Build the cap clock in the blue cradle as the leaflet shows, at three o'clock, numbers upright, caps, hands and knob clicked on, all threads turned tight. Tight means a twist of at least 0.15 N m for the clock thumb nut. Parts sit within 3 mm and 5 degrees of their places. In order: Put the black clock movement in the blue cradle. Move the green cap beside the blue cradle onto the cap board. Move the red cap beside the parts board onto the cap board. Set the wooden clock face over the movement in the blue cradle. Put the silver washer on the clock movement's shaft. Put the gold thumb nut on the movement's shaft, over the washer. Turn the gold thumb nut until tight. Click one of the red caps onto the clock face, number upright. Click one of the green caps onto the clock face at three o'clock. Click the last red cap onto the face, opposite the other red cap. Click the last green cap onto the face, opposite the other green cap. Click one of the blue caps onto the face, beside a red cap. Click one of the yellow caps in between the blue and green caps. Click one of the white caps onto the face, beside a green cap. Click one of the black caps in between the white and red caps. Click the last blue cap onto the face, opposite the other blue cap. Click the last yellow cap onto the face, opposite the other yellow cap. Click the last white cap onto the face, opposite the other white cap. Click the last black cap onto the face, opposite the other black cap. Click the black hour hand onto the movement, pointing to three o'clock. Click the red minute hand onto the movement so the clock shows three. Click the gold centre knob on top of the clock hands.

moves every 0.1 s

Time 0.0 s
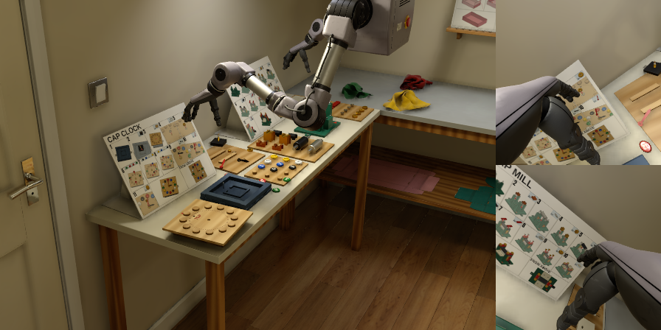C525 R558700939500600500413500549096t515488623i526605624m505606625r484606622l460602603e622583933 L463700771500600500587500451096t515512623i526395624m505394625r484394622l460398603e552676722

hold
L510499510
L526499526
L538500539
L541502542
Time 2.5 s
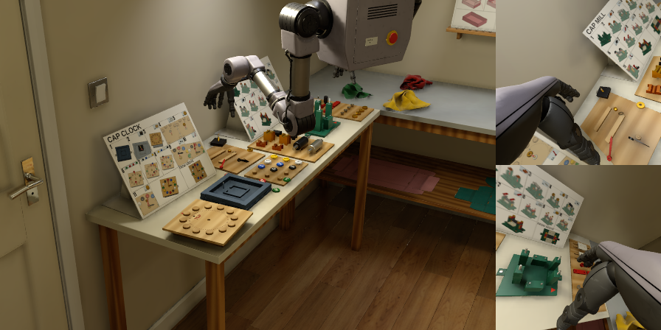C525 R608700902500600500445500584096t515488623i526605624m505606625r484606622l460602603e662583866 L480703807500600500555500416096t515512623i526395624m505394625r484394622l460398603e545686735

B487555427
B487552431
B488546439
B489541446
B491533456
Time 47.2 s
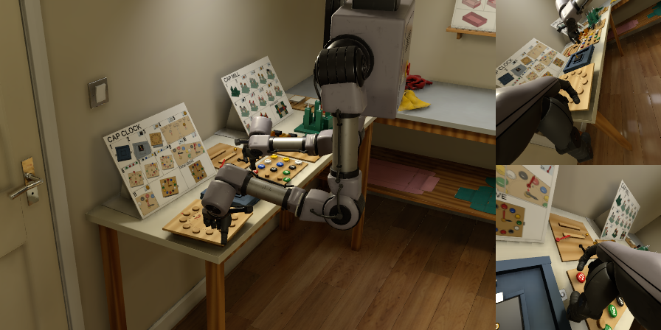C525 R504743765500600503480497598023t515520608i523573610m505543574r489540566l473538559e582686703 L485734630501600508511508401036t516489615i524419614m505457574r489460566l473462560e563686585

R487493466501465502500t500499500i500501500 L485503519502507500500t500496494i500504496
R488495466501465502500t500498500i500502500 L485503518502507500500t500498500i500503499l500500499
R488495467501465502500t500499500i500501500 L485502519502507500500t500495500i500505498m500500498r500500498l500500498
R488496467501465502500t500498500i500502500 L485502519502507500500t500499500i500499500m500500499r500500499l500500499
R488497468501465502500t500499500i500501500 L485503518501507500500t500496498i500502499m500500499
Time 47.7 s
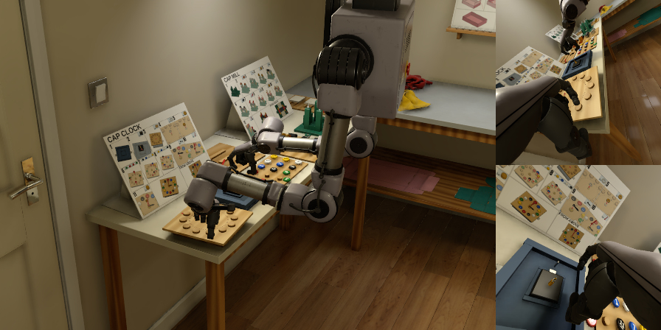C525 R497740746495600505421493561027t515517608i524575610m505543574r489540566l473538559e591686693 L476736641502599512496512401028t516483610i524424610m505457573r489460565l473462559e550686595

R487498467500465503500t500498500i500502500 L485503519501507500500t500501498i500498500m500500501r500500501l500500501
R487498467500465503500 L485503518502507500500
R488498467499465502500 L486503518502507500500
R487499466499465502500 L486504519502507500500
R486500468499465503500 L486505519501507500500
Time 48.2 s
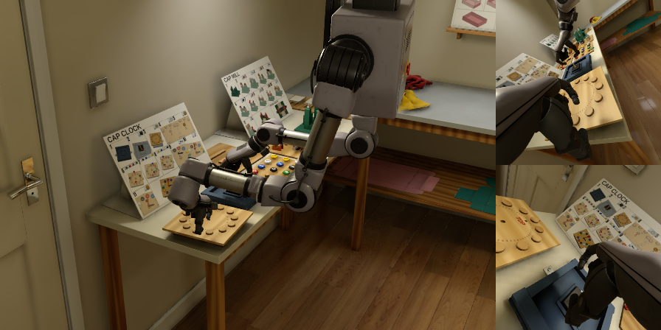C525 R491739728489599500401489503029t515516608i524577610m505543574r489540566l473538559e591686691 L469738651504599514483515403029t516484609i524423610m505457574r489460566l473462559e538684603

R487500467498464503500 L486507517501507499500
R487500468498464502500 L487509516501506499500
R487501468498465502500 L487509516502506500500
R486503467497465502500 L489508514501505500500
R486504468497465501500 L491507510501504500500
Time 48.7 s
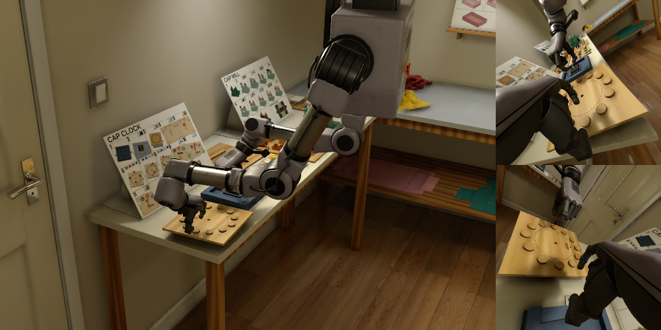C525 R485740712488599492415486449029t515516608i524577610m505543574r489540566l473538559e581686696 L463742658507599515473517405029t516484609i524423610m505457574r489460566l473462559e524678611

R486508467497464501500 L495505505
R487511469497467501500 L498503501
R492511479498478500500 L500503500
R496507492499491500500 L500503500
R500504499
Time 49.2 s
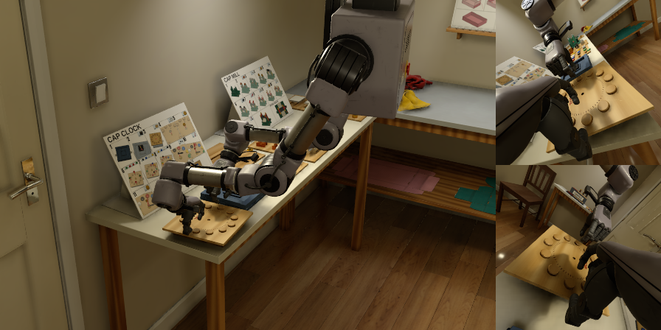C525 R480744700493599485447483417029t515516608i524577610m505543574r489540566l473538559e565682698 L461744660507598516471517406029t516484609i524423610m505457574r489460566l473462559e521677612

hold
hold
hold
R500508499 L500508499
R500516498 L500516499
R500516499 L500516499
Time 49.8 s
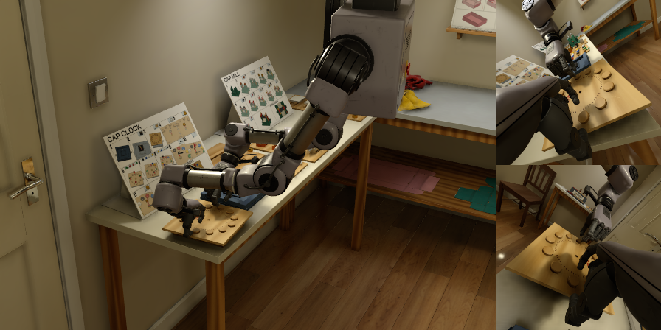C525 R480747700493599484447483417029t515516608i524577610m505543574r489540566l473538559e564682699 L461747660508598516471517406029t516484609i524423610m505457574r489460566l473462559e520676612

R500513500 L500513500
R500507500 L500507500
hold
hold
Rt500503500i499496500 Lt500498500i500503500
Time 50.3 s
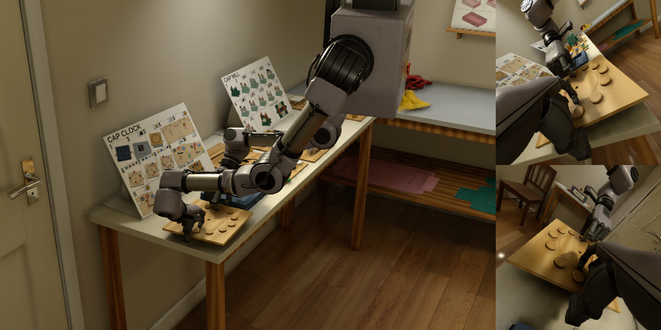C525 R480751700493599485447483417029t515516608i524577610m505543574r489540566l473538559e563682700 L461751660507598516471517406029t516484609i524423610m505457574r489460566l473462559e518675612

Rt500504500i499495500 Lt500496500i500504500
Ri499495500 L500501500t500495500
Rt500505500i499495500 Lt500494500i500506500
Ri499495500 L500500500i500506500
Rt500504500i500500499 Lt500498500
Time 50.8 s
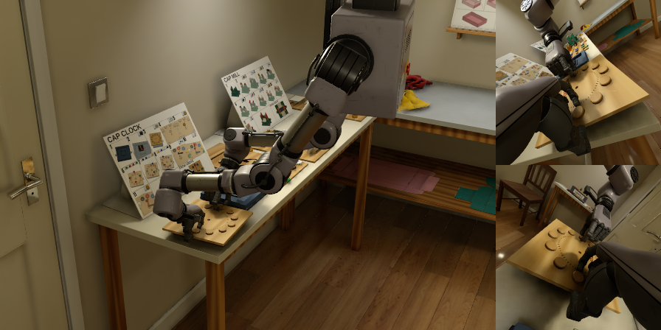C525 R480751699493599484447483417021t515521608i523571610m505543574r489540566l473538559e563682700 L461751660507598516471517406021t516478609i523429610m505457574r489460566l473462559e518675612

Rt501500500i500498499 Lt500500499i500503498
Rt501504498i500493497m500500498r500500498l500500498 Lt500495498i499507497m500500497r500500498l500500498
R500501500t501508497i499488495m500500497r500500497 Lt501490497i499510495r500500497
Rt501510497i499488495m500500497l500500497 Lt501489497i499510496m500500497l500500497
Rt501511497i499488496m500500497r500500497 Lt501488497i499512496m500500497r500500497
Rm500500497r500500497l500500498 Lt501488496m500500497r500500497l500500498
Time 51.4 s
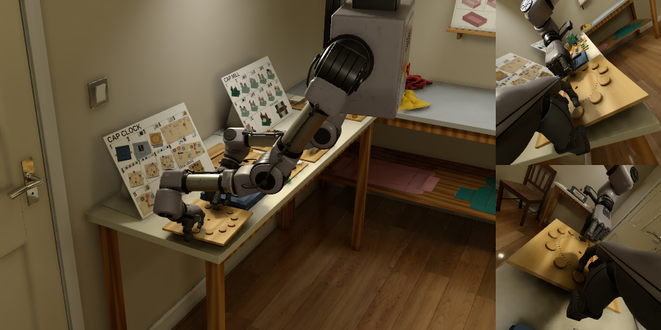C525 R480751699493599484447483417020t515522608i523569609m505543570r489540563l473538557e563682700 L461751660507598516471517406020t515478609i523431609m505456570r489460563l473462556e518675612

Rm500500497l500500498 Lm500500497l500500498
Rt501511497m500500497r500500497l500500498 Lm500500497r500500497l500500498
Lm500500497l500500498
R500498500m500500497r500501497l500501498 L500498500
R500493500 L500493500m500500497r500499498l500499498
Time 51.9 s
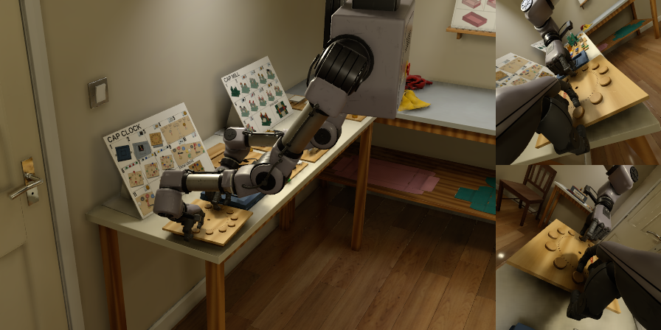C525 R480751699493599485446483417019t515522609i523569610m505544565r488541558l473538553e563682699 L461751659507598516471517406019t515478609i523431610m505456565r489460559l473462554e518675612

R500488500 L500487500
R500483500m500501498r500501499l500501498 L499483500500501500500
R500480500 L499480500m500499499r500499499l500499499
R499478501 L499478500
R499483501t502511496m500501499r500501499l500501499 L500483500
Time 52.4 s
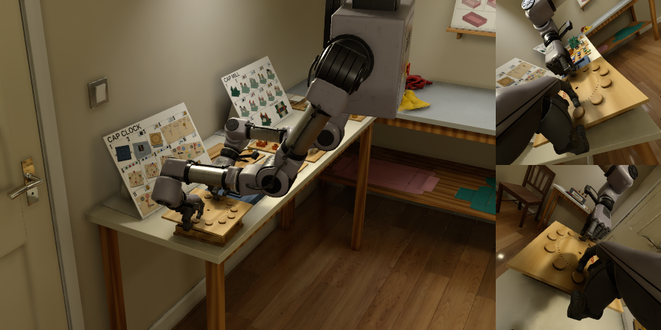C525 R480742699493599485446483417020t515522609i523569610m505545563r488542557l472539551e565683698 L461742659507598516471517406019t515477608i523430610m505456563r488458557l472461552e522677612

R500492500 L500492500i499512494r500499499l500499499
hold
hold
hold
B500497499
B500487498
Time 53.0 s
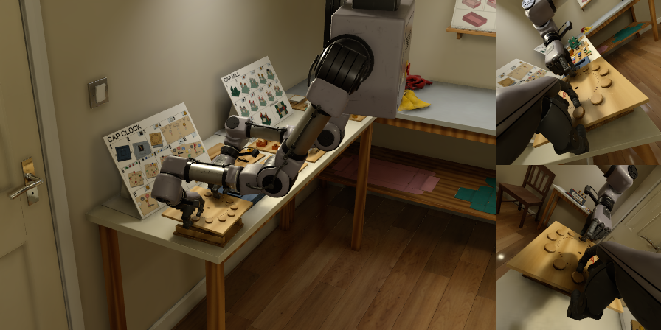C525 R480740700493599484446483417020t515522609i523569610m505545562r488543556l472540551e566683698 L461740660507599515470517406019t515477608i523430610m505455563r488457556l472460551e522677612

B501474496
B501460493
B502449491
B502442490
B502438489
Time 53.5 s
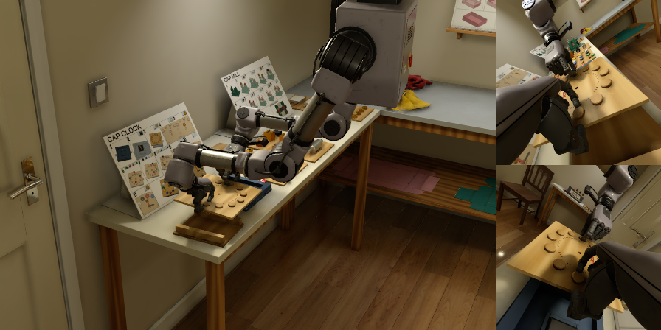C525 R488740723492599485444483419020t515522609i523569610m505545562r488543556l472540551e573683719 L468740683508598515468517407019t515477608i523430610m505455563r488457556l472460551e528677634

B501436489
Lt503489496 B501439489
B501446490
B501454492
B501467494
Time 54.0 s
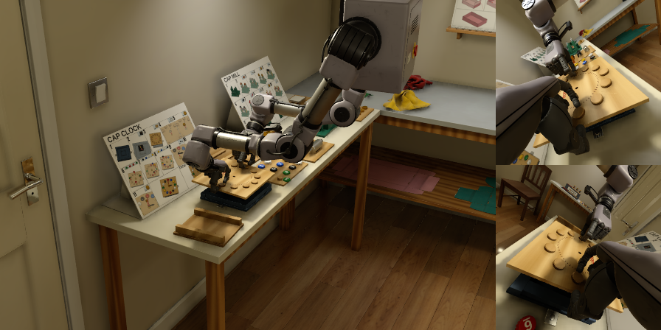C525 R501740758492599485441483421020t515522609i523569610m505545562r488543556l472540551e586683748 L480740719508598515464517408019t515477608i523430610m505455563r488457556l472460551e537677665

B501479496
hold
hold
hold
hold
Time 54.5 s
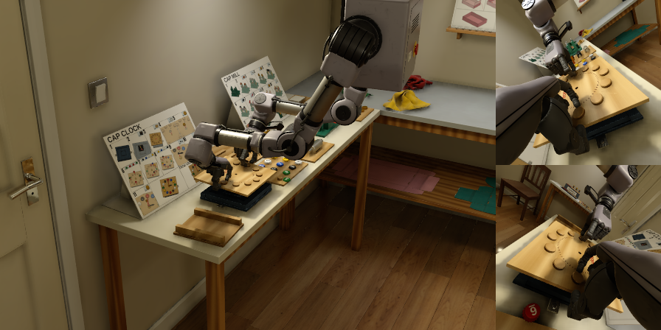C525 R502740761492598485441483421020t515522609i523569610m505545562r488543556l472540551e588683753 L481740722508599515464517408019t515477608i523430610m505455563r488457556l472460551e538677670

hold
hold
R500503498498500497500 L499503499499501497500
R500505497497501495500 L499506498497501495500
R499505498498501496500 L498505498498501496500
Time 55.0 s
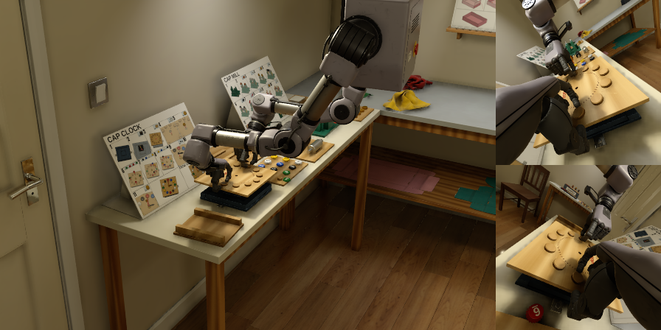C525 R502741760495598483440484422020t515522609i523569610m505545562r488543556l472540551e586682754 L481741722512598513464517408019t515477608i523431610m505455563r488457556l472460551e536676671

R500503499 L499503499499500498500
hold
L500500500
hold
R500500500 L500500500
hold
R500502500 L500502500
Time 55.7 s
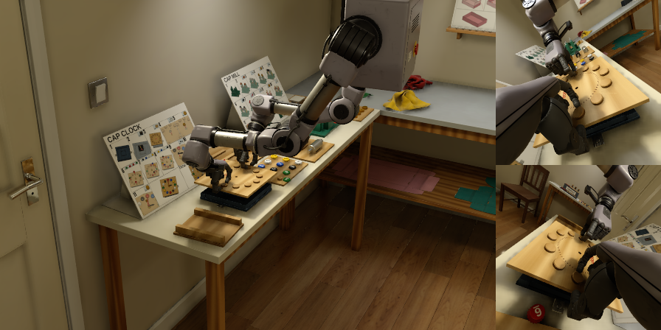C525 R502742760497598483439484422020t515522609i523569610m505545562r488543556l472540551e586682754 L481742722514598512464516408019t515477608i523431610m505455563r488457556l472460551e534675672

R500504500 L500504500
R500506500 L500505500
R500506501 L500505500
R500505501 L500505500
R500505500 L499505500
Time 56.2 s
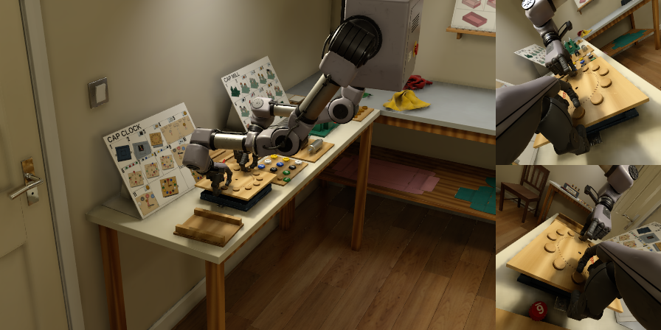C525 R502745760497598482439484422020t515522609i523569610m505545562r488543556l472540551e585682754 L481745722514598512464516408019t515477608i523431610m505455563r488457556l472460551e533675672

R500506500 L499505500
R500506500 L499505500
R500505500 L500506500
R500505500 L500506500
R500505500 L500505500t504489497i499512494
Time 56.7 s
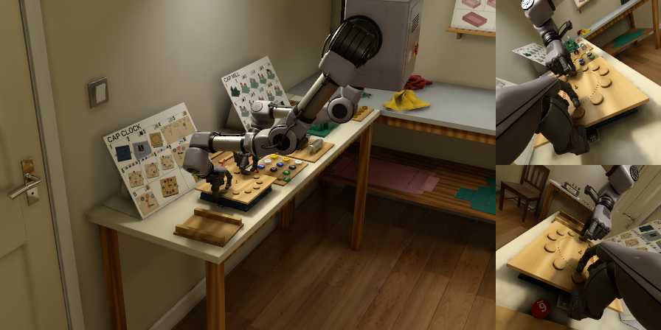C525 R503749760497598483439484422020t515522609i523569610m505545562r488543556l472540551e585682755 L481749722514598512464516408019t515477608i523431610m505455563r488457556l472460551e532674672

R500505501 L499505500
R500505501 L499505500
R500505500 L499505500
R500506500 L500505500
R500506500 L500505500
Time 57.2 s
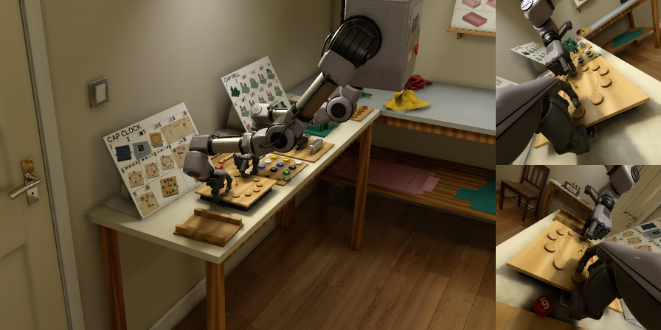C525 R502752760497598483439484422020t515522608i523569610m505545562r488543556l472540551e584681756 L481752722514598512464516408019t516478608i523431610m505455563r488457556l472460551e530673673

R500505500 L500505500
R500499500 L500499500
L501499499
hold
hold
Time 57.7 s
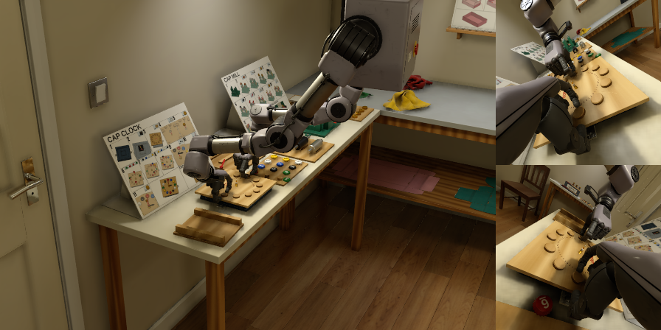C525 R502752760497598483439484422020t514522608i523569610m505545562r488543556l472540551e583681756 L481752722514598512464516408020t516478608i523430610m505455563r488457556l472460551e530673673

R500500500
hold
Rt502509497i499492497 Lt502491498i499509496
R500500500t501503499i500497499 Lt501497500i500503499
Rt500499500i500501500 Lt500501500i500499500
hold
Rt500498500i500501500 Lt500502500i500499500
Ri500501500 Lt500502500i500498500
Rt500497500i500504500 Lt500504500i500496500
Rt500496500i500507500m500499503r500499503l500499502 Lt500504500i501495500m500501503r500501503l500501502
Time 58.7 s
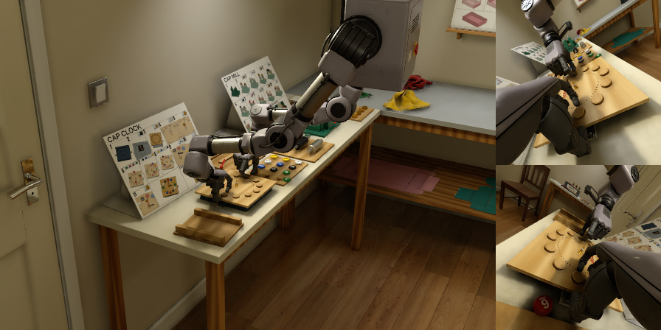C525 R502752760497598483439484422025t514519608i523573610m505545562r488543556l472540551e583681756 L481752722514598512464516408025t516481608i523427610m505455563r488457556l472460551e530673673

Rt501497500i501505500m500498507r500498506l500499504 Lm500501507r500501505l500501504
Ri500502500m500498507r500498508l500499505 Lm500502507r500501505l500501505
Rm500499507l500499505 Lm500500506r500501506l500501505
Rm500500505r500499504l500499504 Lm500500505r500501505l500501504
Rl500499503 Lr500501504l500501503
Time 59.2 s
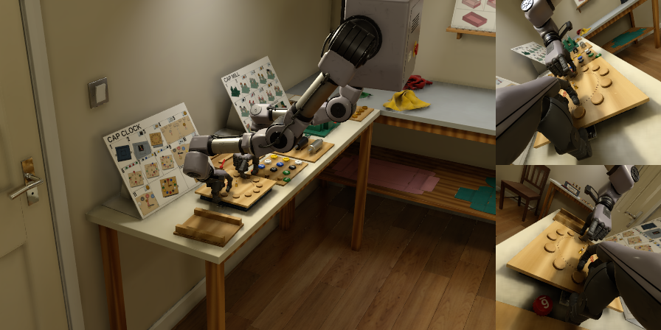C525 R502752760497598483439484422028t515517608i524576610m505543573r489540565l473538558e583681756 L481752722514598512464516408028t516483609i524424610m505457573r489459564l473462558e530673673

Rm500501502r500500502l500499502 Ll500501502
hold
Rm500500501l500500501
R500497499 L500497499
R500482499 L500482497500499500500
R500466500 L502467492499497500500
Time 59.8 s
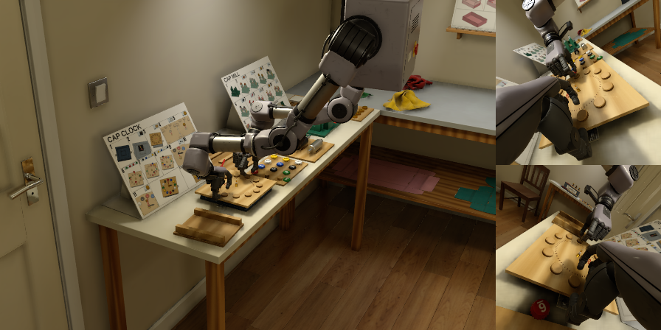C525 R502749760496598482439484422028t515517608i524576610m505543574r489540566l473538560e584682755 L481748721514598512464516408028t516483609i524424610m505457574r489460565l473462559e532674672

R500454501 L506460481499492501500
R500449500 L509460469498487501500
R500447499 L513466456498483501500
R500447500 L514472448497479502500
R500464499499500499500 L516479442496477502500
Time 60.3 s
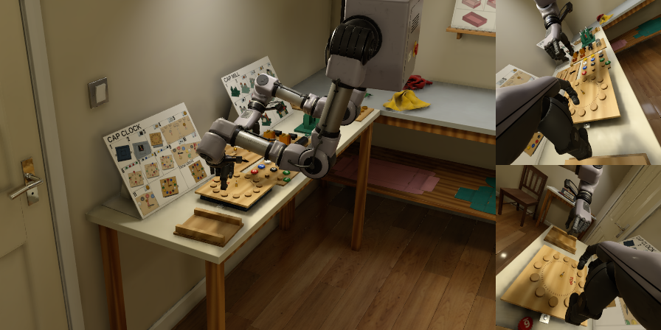C525 R502722760496598483439484422028t515517608i524576610m505543574r489540566l473538560e586682751 L485729703507599511489512401028t516483609i524424610m505457574r489460565l473462559e553685653

R500486500 L517484442496476501500
L517488440496475501500
L517492440496475501500
L517495439496475501500
L516499440496475501500
